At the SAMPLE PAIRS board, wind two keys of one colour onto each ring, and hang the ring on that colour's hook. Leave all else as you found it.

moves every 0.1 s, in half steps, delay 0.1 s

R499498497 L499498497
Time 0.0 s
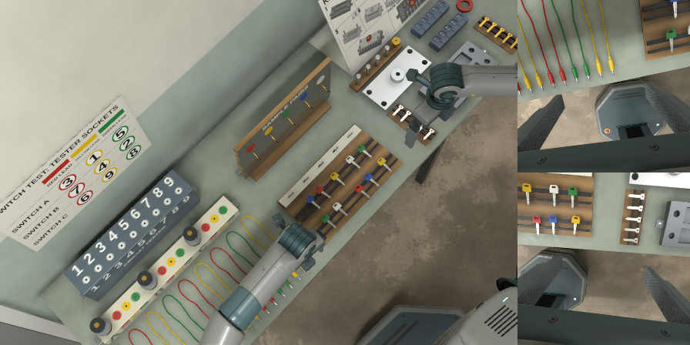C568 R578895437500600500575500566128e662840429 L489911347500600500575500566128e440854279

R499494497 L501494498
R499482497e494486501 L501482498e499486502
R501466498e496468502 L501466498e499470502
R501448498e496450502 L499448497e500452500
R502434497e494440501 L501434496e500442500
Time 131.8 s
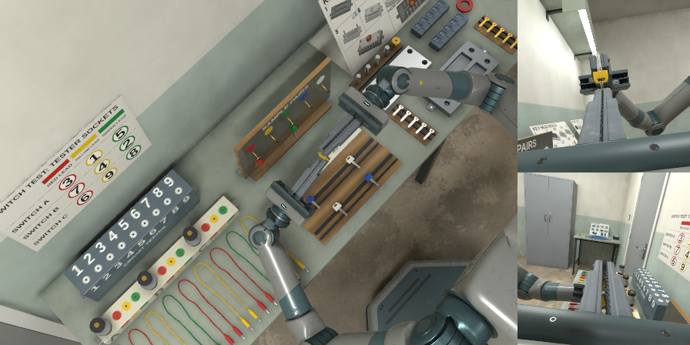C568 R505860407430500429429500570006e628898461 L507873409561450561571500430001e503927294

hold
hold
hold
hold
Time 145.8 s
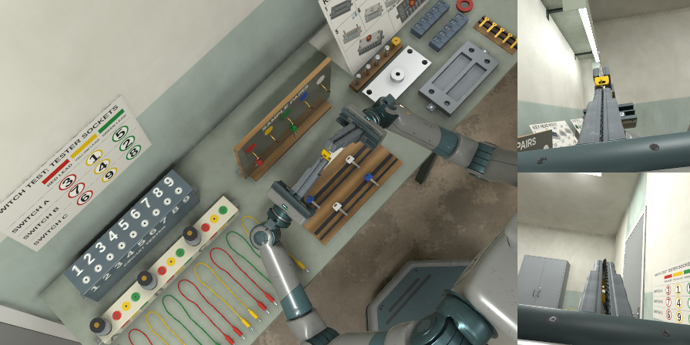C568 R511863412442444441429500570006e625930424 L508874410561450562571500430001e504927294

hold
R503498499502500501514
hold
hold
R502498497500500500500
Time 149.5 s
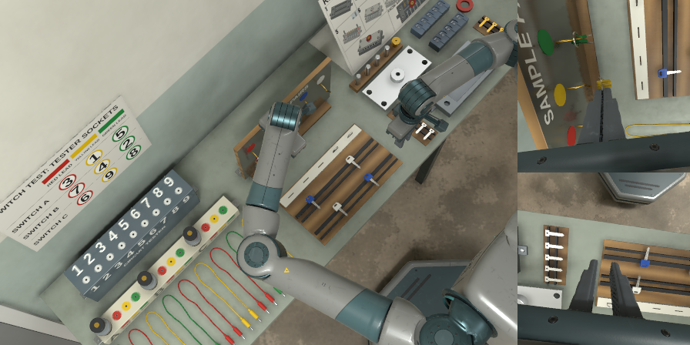C568 R564915436500600500429500429020e636861478 L476908430490599509570513430001e470851340

L478514521
L482520516
L488520511
L494512505
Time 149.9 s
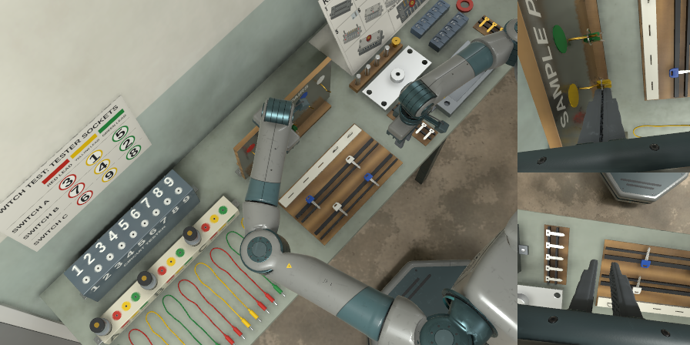C568 R564915436500600500429500429020e636860478 L473911434491599509570513430001e472852343

hold
hold
hold
L501498498500500500515
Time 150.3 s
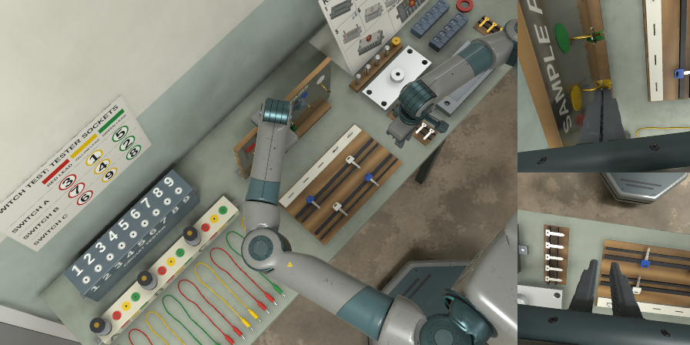C568 R564915436500600500429500429020e636860479 L472912435490599510570514430001e472853343

hold
hold
hold
hold
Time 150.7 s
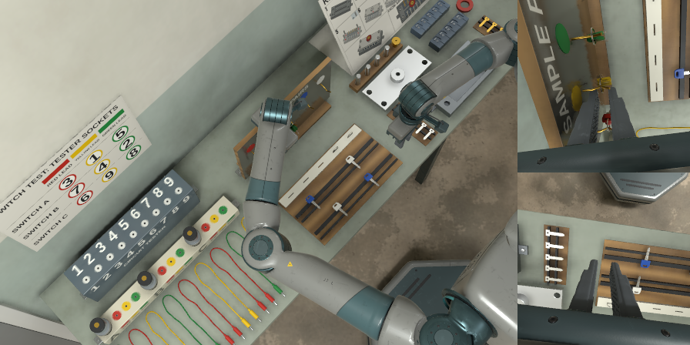C568 R564915436500600500429500429020e636860478 L472912435490599509570513430016e472853343

hold
L501496496
L496488488
L496480478
L504472462
L524474451
L560490451498500499500
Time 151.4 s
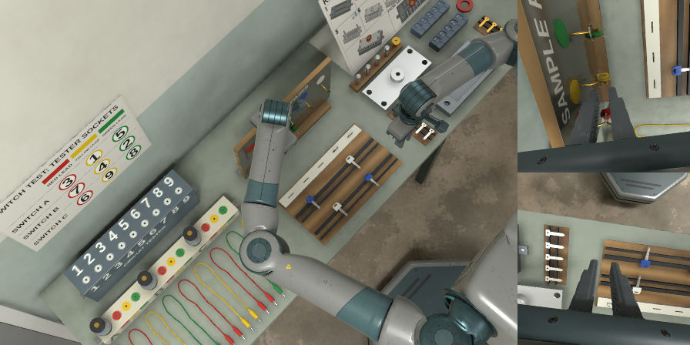C568 R564915436500600500429500429020e636860478 L471910432490599510570514430016e471852341

L595514463498500496500
L620544490495500494500
L630568518493500493500
L633584540491500492500
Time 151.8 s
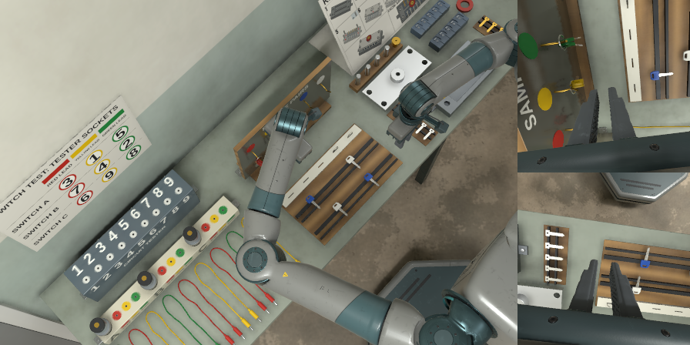C568 R564915436500600500429500429020e636860478 L483911426491599509570512430016e469855338

L628588551490500490500
L617582555491500489500e571544587
L602570557492500490500
L578554548495500494500
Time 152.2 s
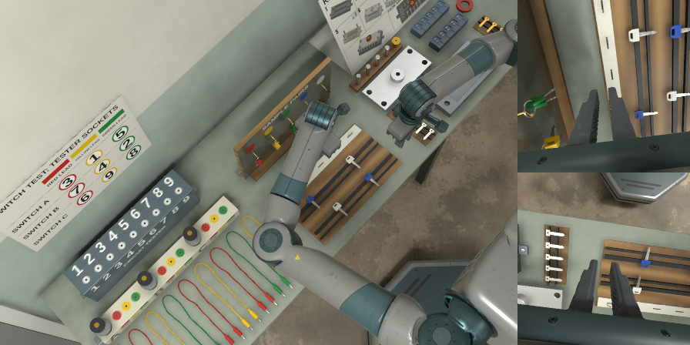C568 R564915436500600500429500429020e636860479 L504925433496600503571505430016e480864351

L556538535496500495500
L531520519
L514508507
hold
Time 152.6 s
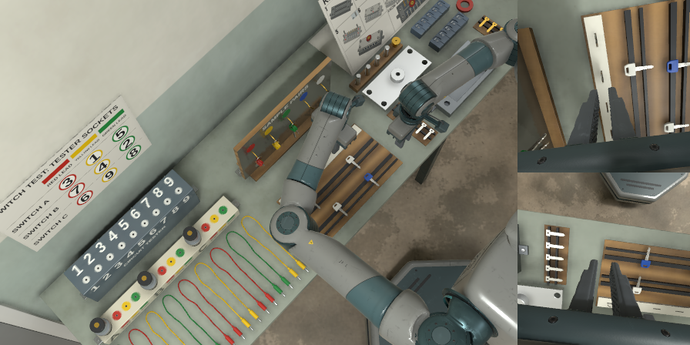C568 R564915436500600500429500429020e636860479 L515933440500600499571500430016e488867360

hold
hold
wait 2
L498498496
hold
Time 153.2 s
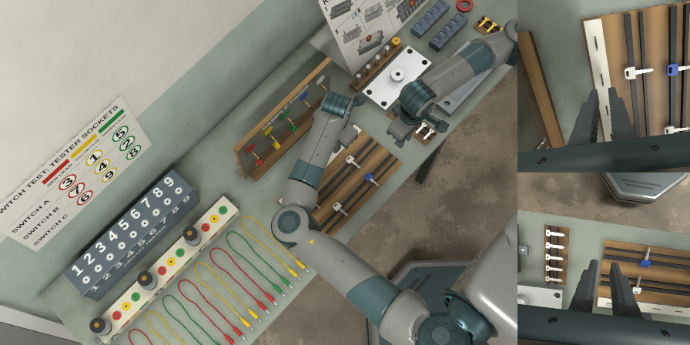C568 R564915436500600500429500429020e636860478 L516933441500600500571500429016e489867360

hold
hold
hold
L499512497
L499528497
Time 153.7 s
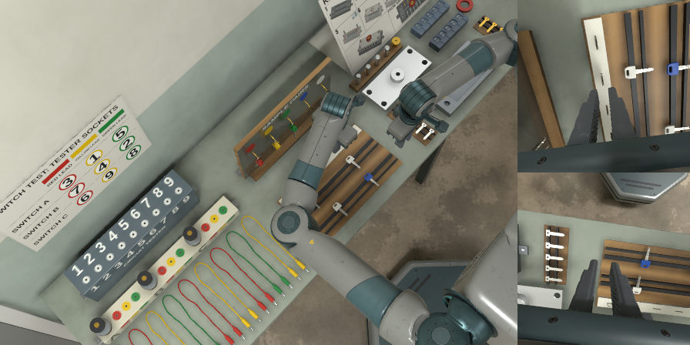C568 R564915436500600500429500429020e636860478 L516933441500600500571500429016e488867360

L499546497
L499552497
L499548497
L501536496
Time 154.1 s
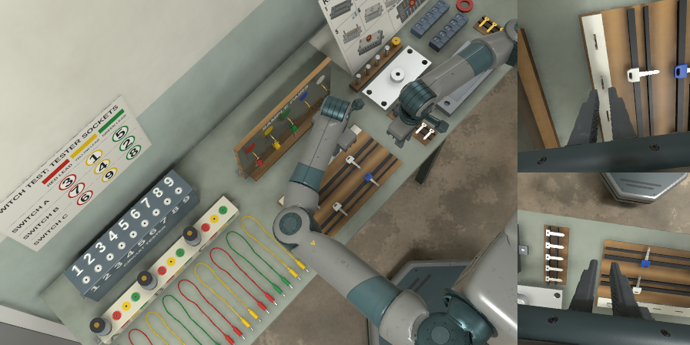C568 R564915436500600500429500429020e636860479 L516941441500600500571500429016e490871360

L501522496
L501510496
L499502497
hold
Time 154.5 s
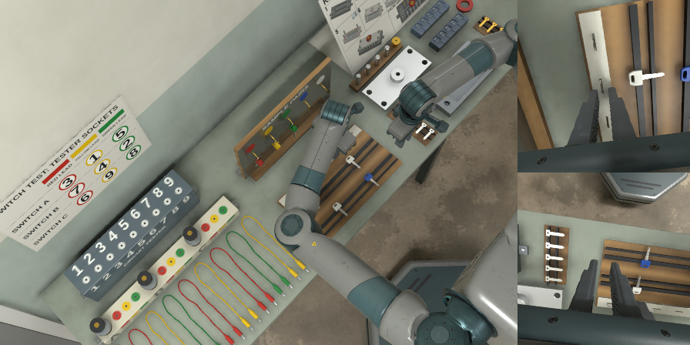C568 R564915436500600500429500429020e636860479 L516945441500600500571500429016e490873359

hold
L499498497500500500484
hold
hold
hold
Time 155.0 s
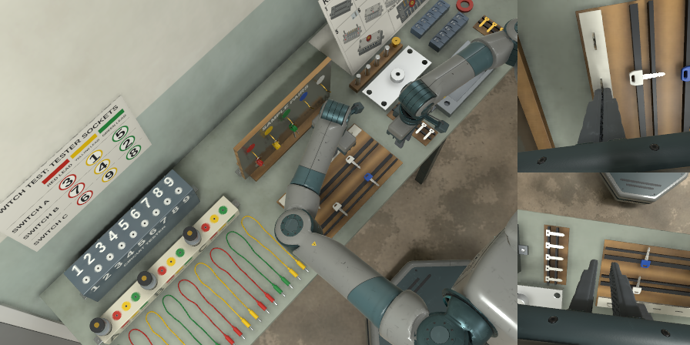C568 R564915436500600500429500429020e636860479 L515945441500600500571500429001e490873359

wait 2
L501486498
L501472498
L501450498
L499430494
L496404488
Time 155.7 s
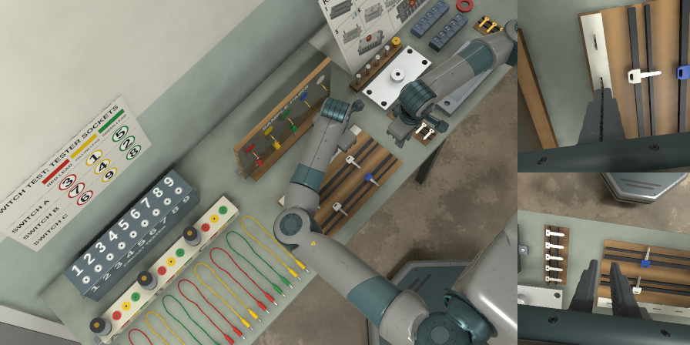C568 R564915436500600500429500429020e636860479 L516940441500600500571500430001e490872359

L493382478e469438489
L487368459
R498500496 L481362443
R485506494 L475364427e445422456
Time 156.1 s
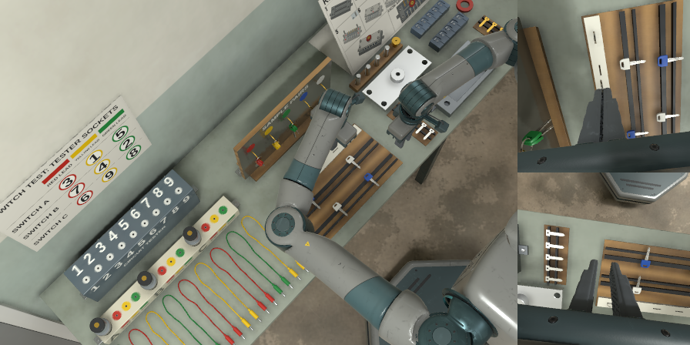C568 R564915436500600500429500429020e636860479 L514921437500600500571500429001e485863358

R470514491 L471366418e441404445
R444524486 L469370411e438384434
R423534482 L468372408e445384431
R401546479 L468372405e451378423
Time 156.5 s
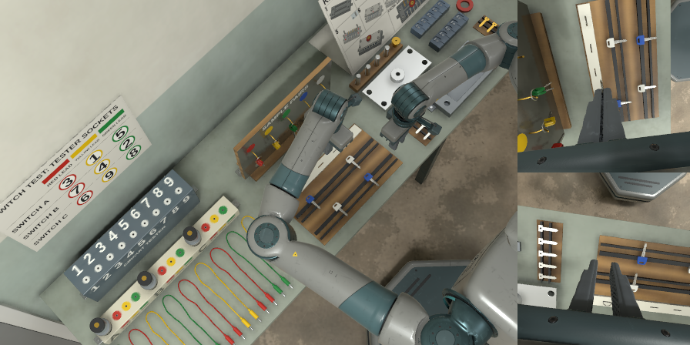C568 R558918435500600500429500429020e632862478 L509900425499600501571501429001e475848349

R390554476 L469376407e459388421
R395560480 L472386413e466400421
R411560481502502501500 L475398423e477410431
R434552487 L481420439e485428444
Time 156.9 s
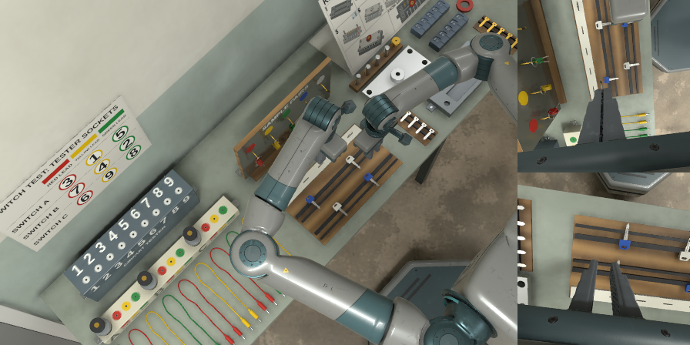C568 R541927432501600500429500429020e617867473 L504880410500600501571501429001e468829336

R456540490 L489440456
R477526494 L495466475
hold
L501494496
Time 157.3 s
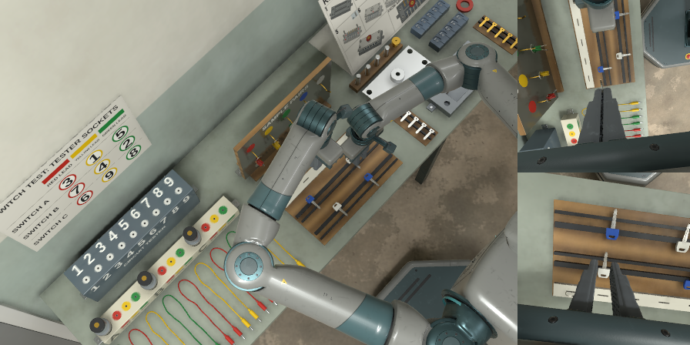C568 R534934430501600500429501430020e609871469 L502871403500600500571500429001e465819328

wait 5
L503498499
hold
hold
R501512498
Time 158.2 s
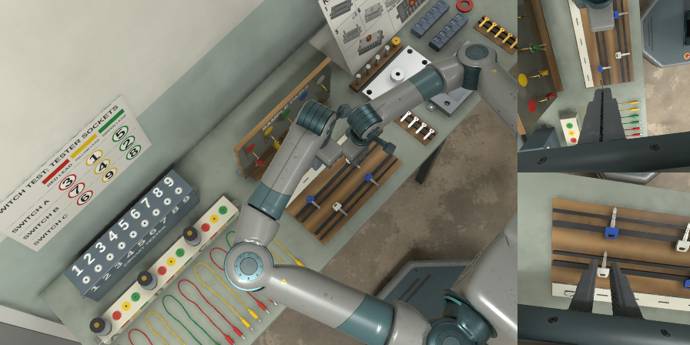C568 R533934431500600500429500430020e609871469 L502871403500600500571500429001e465819328

R499530497
R498548496
R498554496
R499550497
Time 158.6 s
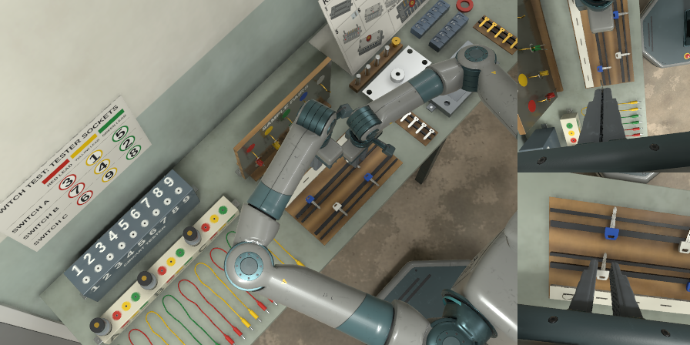C568 R533939430500600500429500430020e609875467 L502871403500600500571500429001e465819328

R501538498
R501522498
hold
hold
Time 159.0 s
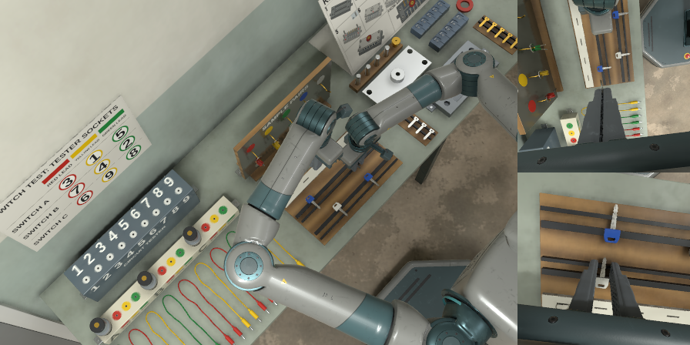C568 R533945430500600500429500430020e609877467 L502871403500600500571500429001e465819328

R501502498500500500480
L501500498
hold
hold
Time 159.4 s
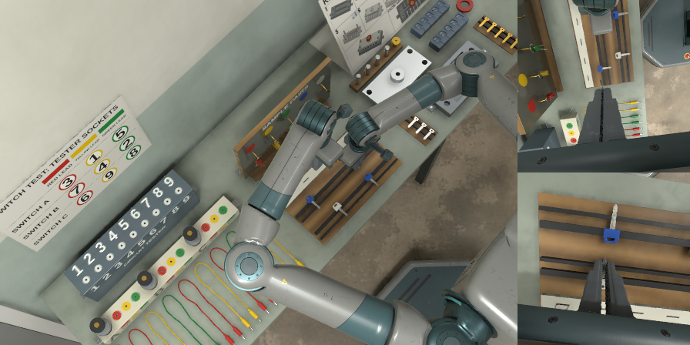C568 R533945430500600500429500430006e609877467 L502871403500600500571500429001e465819328

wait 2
R503482499 L507498504
R503458499498502499500 L510498510
R502418497490506500500 L512498511
R503388495480514501500
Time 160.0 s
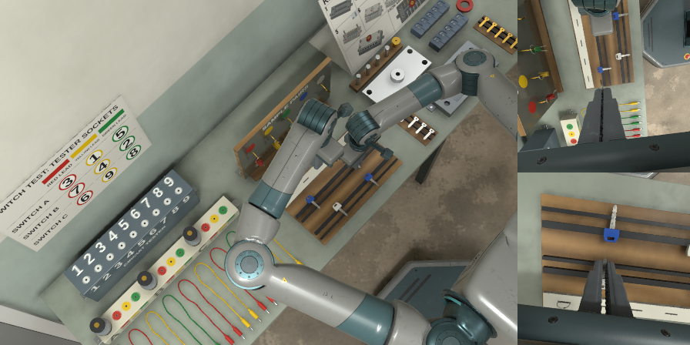C568 R533942430500600500429500430006e609876467 L502871404500600500571500429001e466819329

R504376493461526500500
R506376492445538499500
R504388491432546497500
R501394491426550498500
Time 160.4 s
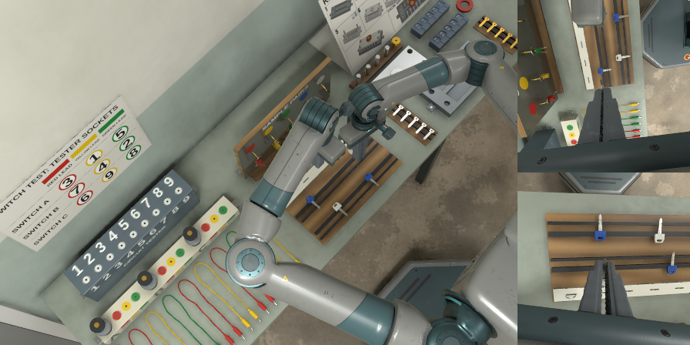C568 R533922429498598479419486443006e613870471 L503871405500600500571500429001e466819330

R500402490425552500500
R497404491425552500500
R492402490425552500500 L502498497
R487396487426552498500
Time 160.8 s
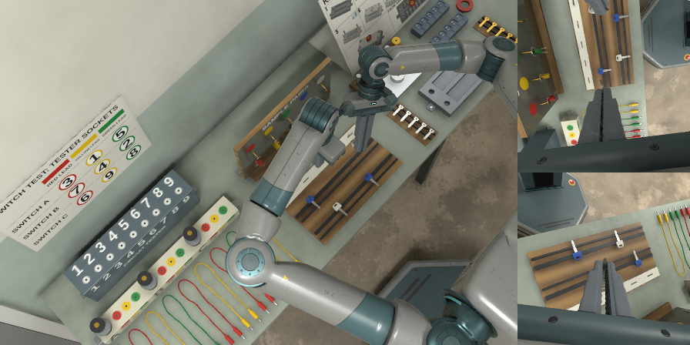C568 R533906428486581443407469479006e623872473 L503871405500600500571500429001e466819330

R480390484426554498500
R473384479426554498500
R463376472426554498500
R452368467426556498500
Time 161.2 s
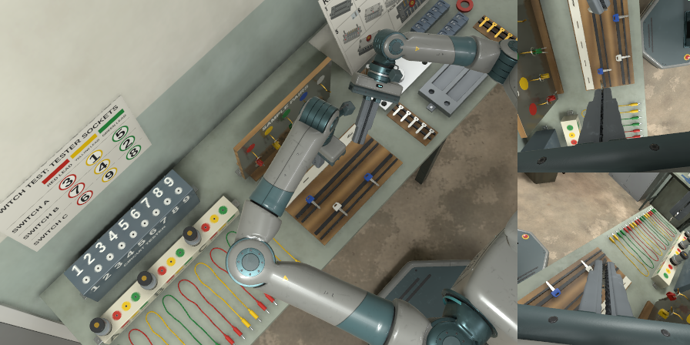C568 R529889426466553422407470520006e633877473 L503871405500600500571500429001e466819330

R442358458426556498500
R432356451426556498500
R426370442432548500500
R425392439440540503500
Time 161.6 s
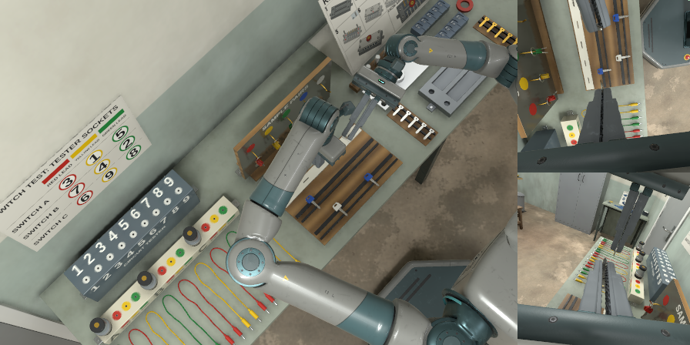C568 R518863418439518423421489560006e639882472 L503871405500600500571500429001e466819330

R435434443455526506500
R449470451471514507500
R469494467
R486500481495502504500
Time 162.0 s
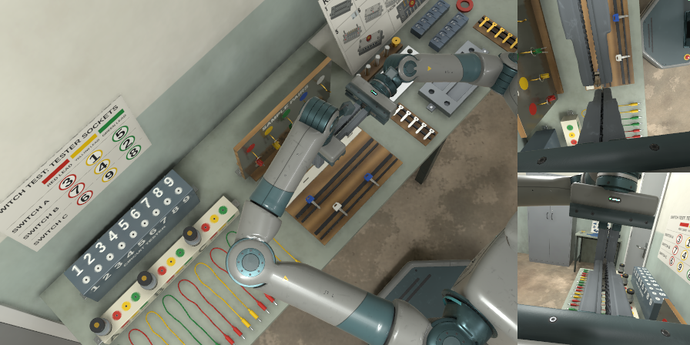C568 R509856411430501428428500570006e635886469 L503871405500600500571500429001e466819330

hold
R501498496
hold
hold
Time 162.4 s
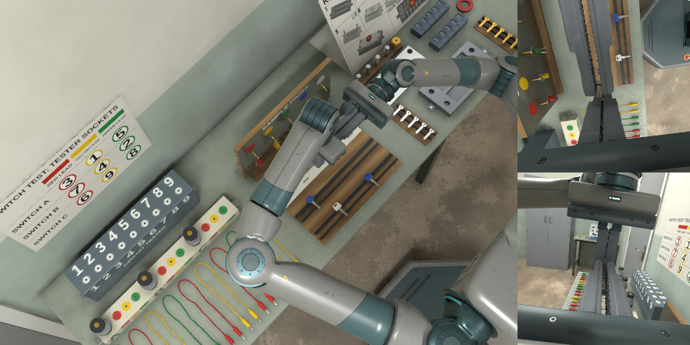C568 R508856410430500429429500570006e634888468 L503871405500600500571500429001e466819330

hold
hold
L499498497
R501498496
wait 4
R494500491
R487500484
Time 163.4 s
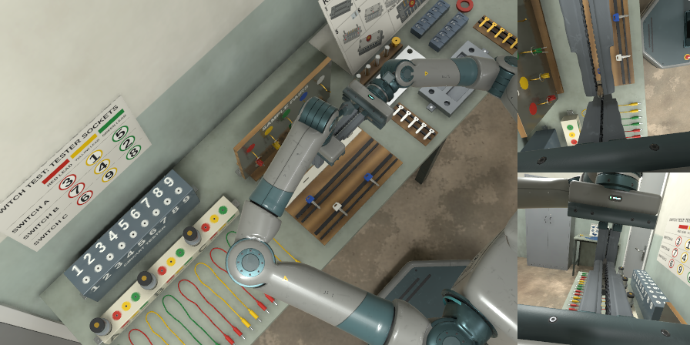C568 R508856410430500429429500570006e633888468 L503871405500600500571500429001e466819330

R484504482
R487508484
R492512490
R497514493
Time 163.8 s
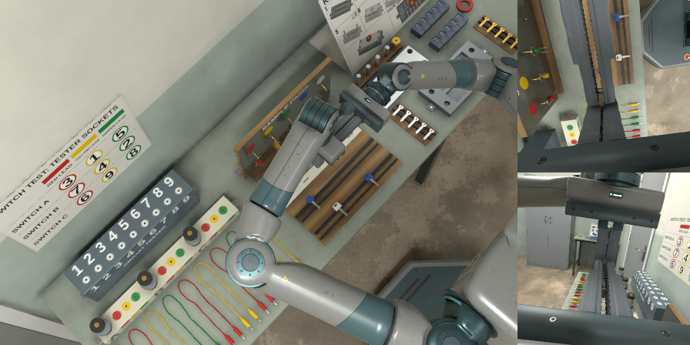C568 R506857408430500429429500570006e631888468 L503871405500600500571500429001e466819330

R499516497
R501516498
R501514498
hold
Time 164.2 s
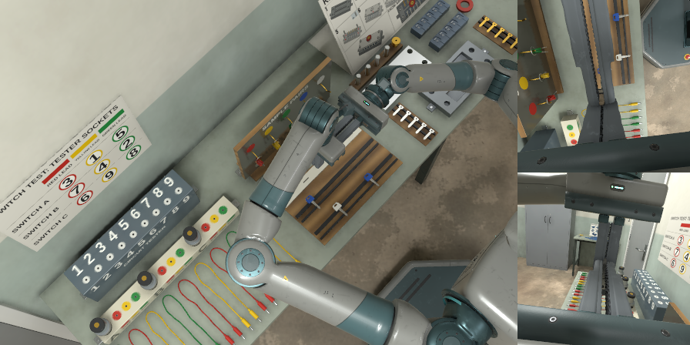C568 R505859407430500429429500570006e631890467 L503871405500600500571500429001e466819330

hold
R502502497
hold
hold
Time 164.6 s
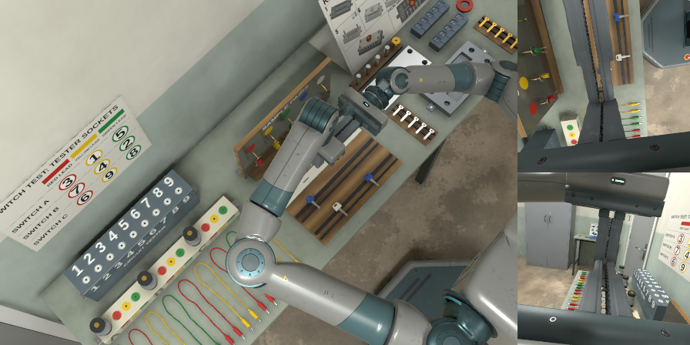C568 R505860407430500429429500570006e631890466 L503871405500600500571500429001e466819330

R503498499
R504498501500500500500
R507496504494500505500
R508496506487500513500
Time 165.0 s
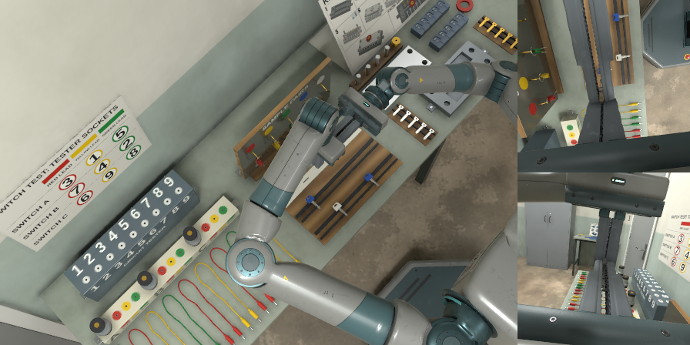C568 R505860407430500429429500570006e631891466 L503871405500600500571500429001e466819330

R512498508476500525500
R515500510466500532500
R517504511460500538500
R517504514459500540500
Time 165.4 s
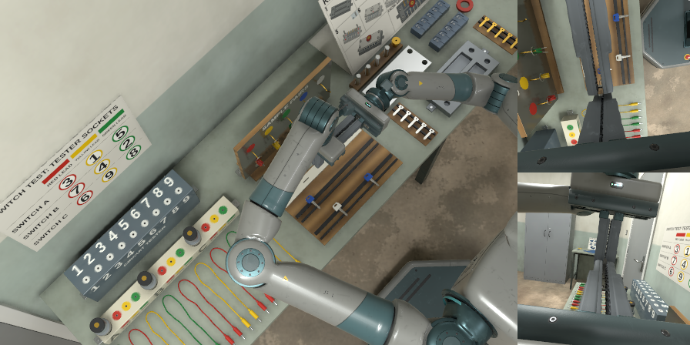C568 R507860409431481430428500570006e632907455 L503871405500600500571500429001e466819330

R514504512464502536500
R510504510472502527500
hold
R505500503493500507500
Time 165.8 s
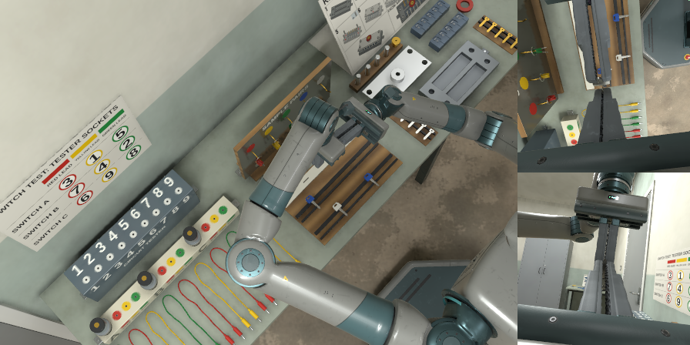C568 R509861411436457436429500570006e630920441 L503871405500600500571500429001e466819330

hold
hold
hold
hold
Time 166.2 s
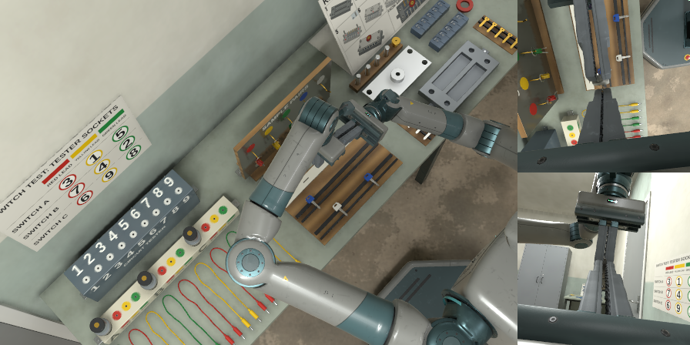C568 R509862412438453437429500570006e629923438 L503871405500600500571500429001e466819330

R501498498500500500514
hold
hold
hold
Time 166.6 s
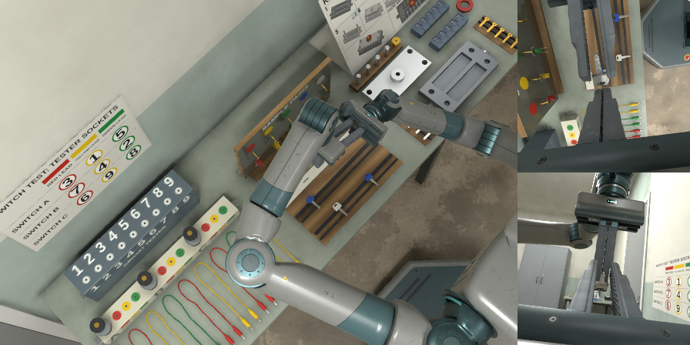C568 R509862412438453437429500570020e629923437 L503871405500600500571500429001e466819330

hold
hold
R509502504 L497498493
R519510515 L491498484
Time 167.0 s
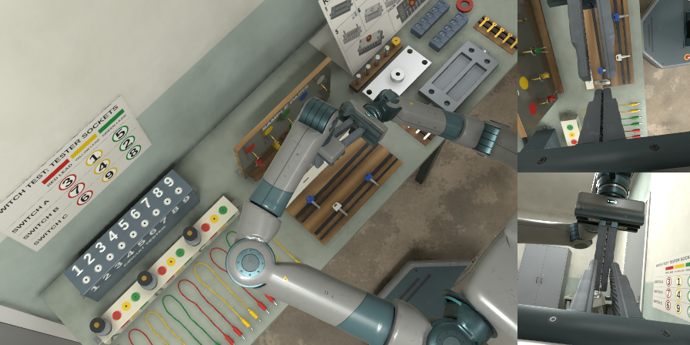C568 R509862412438453437429500570020e630923438 L503871405500600500571500429001e466819330

R535528526507498500500e525500505 L476498471
R550548534519492501500 L463498458
R553564529535486502500 L449498443
R547576513550478500500 L440498432
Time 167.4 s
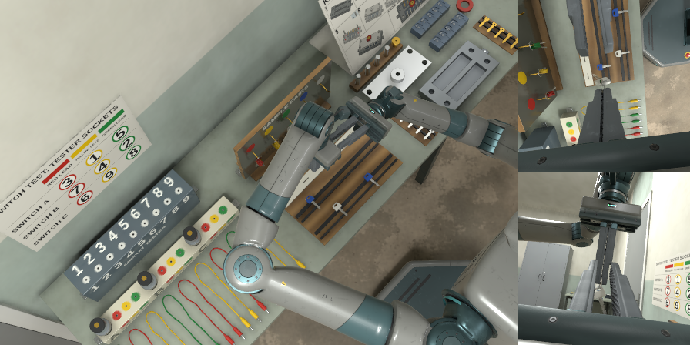C568 R514865415439455435428498570020e633923438 L499871402500600500571500429001e464820326

R538578494565472501500 L432498425
R531578483572470501500 L429500423e477510409
R526576479575468500500 L431500424
R525576478575468500500 L438498431
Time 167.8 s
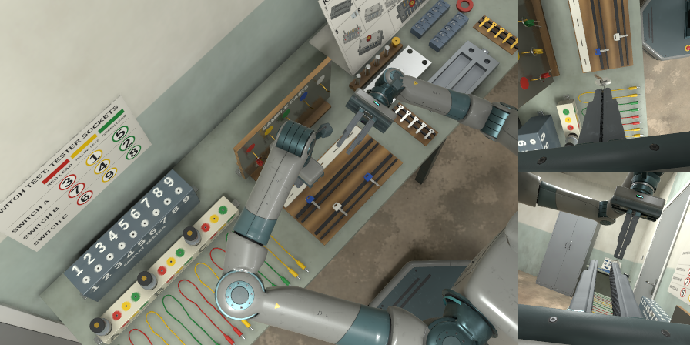C568 R520878416449478417420477555020e634914449 L489871391500600500571500429001e460821312

R522576479575468500500 L452498443
R519576479575468500500 L463498458
R519576479575468500500e450436534 L478498473
R515574479575468500500 L488498485
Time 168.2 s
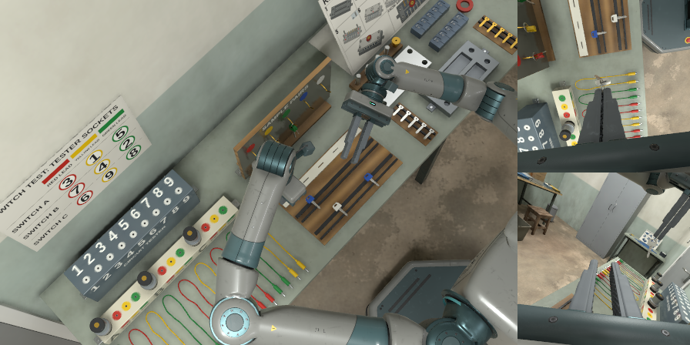C568 R524891412465516408412460527020e629902458 L479871381500600500571500429001e458823301

R513576477574470502500
R511574476574470502500
R508576474574470502500
R505574472574468502500
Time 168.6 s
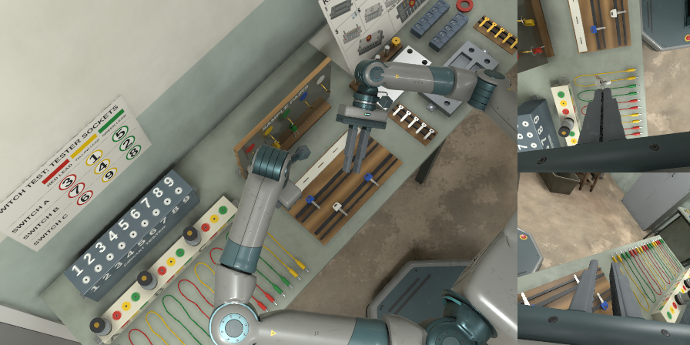C568 R526904409480553417411456493020e621893462 L477871379500600500571500429001e458823299

R500574468575468500500
R496574466575470500500
R491574463574470502500
R489572459574470502500
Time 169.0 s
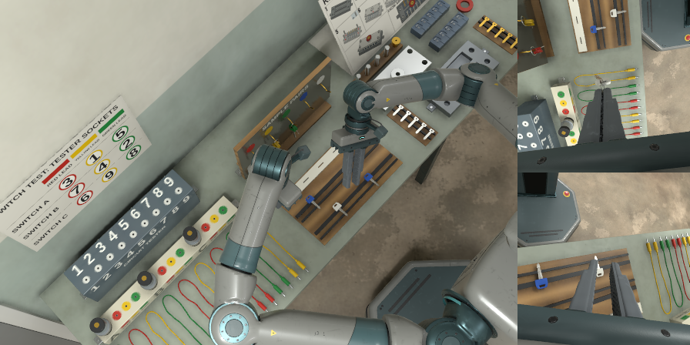C568 R526917404493582444415466460020e609885462 L477871379500600500571500429001e458823299

R487568459571470502500
R485560461565472503500
R488548468554478503500
R492534476540484501500e432468466
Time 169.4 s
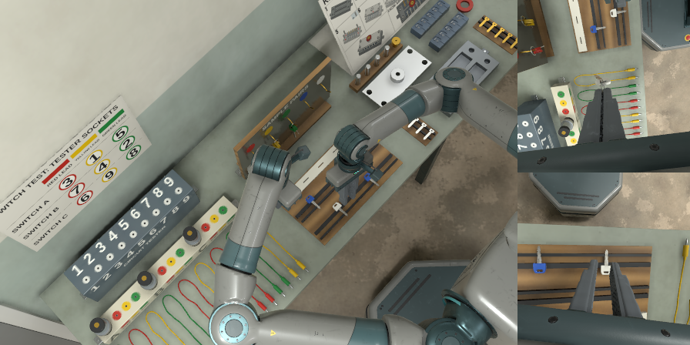C568 R523929397500598480424487436020e593880456 L477871379500600500571500429001e458823299

R496522485526490501500e451466479
R499510494514494500500e471470493
R501504498
hold
